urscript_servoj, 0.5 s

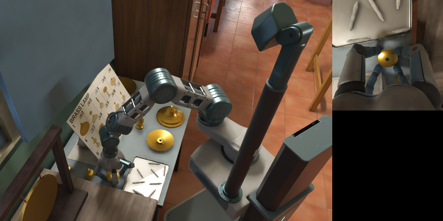R joints -16 -58 52 94 0 34 -1, 334 448 18, 0 0 -100, 26 97 0, 55, tips 0 -37 158, 38 0 158, 0 37 157, -37 0 157. Torso joints 571. Base. Camera -376 748 1217, 55 -43 -72, -56 -83 7
servoj([-0.2780, -1.0131, 0.9049, 1.6397, -0.0022, 0.5999, -0.0194])
rq_move(167)
set_thumb([0.000, -0.037, 0.158])
set_index([0.038, 0.000, 0.158])
set_middle([0.000, 0.037, 0.157])
set_ring([-0.037, 0.000, 0.157])
set_torso([0.571])
set_base([0.000, 0.000, 0.0000])

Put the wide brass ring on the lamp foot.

servoj([-0.2779, -1.0145, 0.9074, 1.6400, 0.0019, 0.5916, -0.0199])
rq_move(199)
set_thumb([0.000, -0.027, 0.155])
set_index([0.023, 0.000, 0.154])
set_middle([0.000, 0.023, 0.154])
set_ring([-0.023, 0.000, 0.154])
